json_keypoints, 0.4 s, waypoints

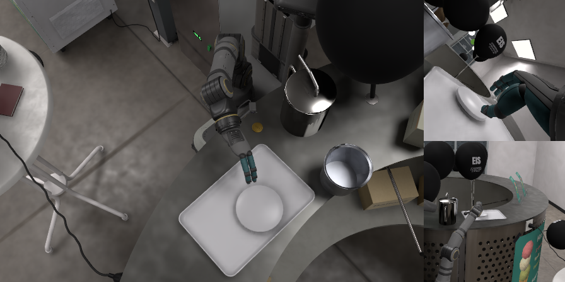R 367 403 1345, 28 65 -71, 28 65 70, 35, tips 13 16 104, 18 63 105, 3 63 105. Camera 578 606 2329, -19 -31 -93, -76 64 -6
{"arm": {"points": [333.7, 325.2, 1429.9, 359.1, 384.9, 1325.3, 374.3, 420.9, 1363.9], "thumb": [12.7, 15.6, 104.3], "index": [18.2, 63.1, 105.5], "middle": [3.1, 63.2, 105.4]}}

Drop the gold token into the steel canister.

{"arm": {"points": [334.7, 324.7, 1446.1, 360.0, 384.4, 1341.3, 375.6, 420.9, 1380.8], "thumb": [12.8, 15.3, 104.3], "index": [18.1, 63.4, 105.5], "middle": [3.2, 63.4, 105.4]}}
